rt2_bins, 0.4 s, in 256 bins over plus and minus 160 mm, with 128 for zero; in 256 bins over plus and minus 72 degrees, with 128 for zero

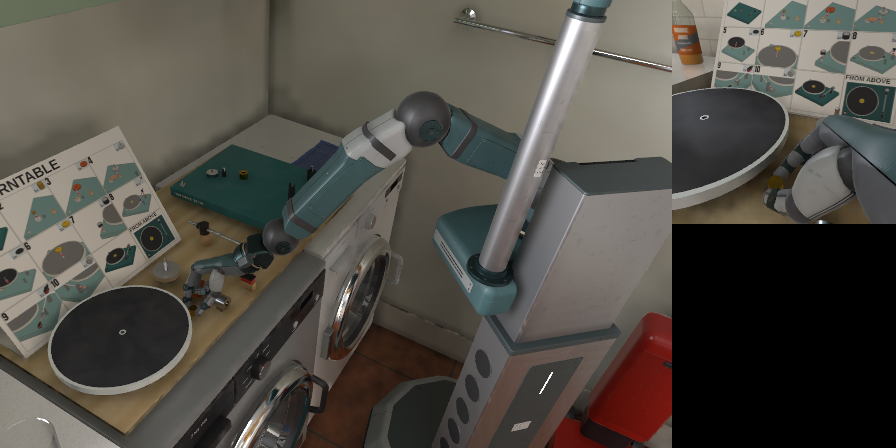R 88 732 889, -45 44 -78, 71 71 0, 3, tips 15 34 124, 16 61 125, 7 44 65. Base. Camera -662 705 1678, 75 -26 -60, -26 -96 9

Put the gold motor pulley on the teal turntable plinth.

0 175 117 169 128 128 119 255 127 129 128 128 127 128 128 129 127 128 128 128
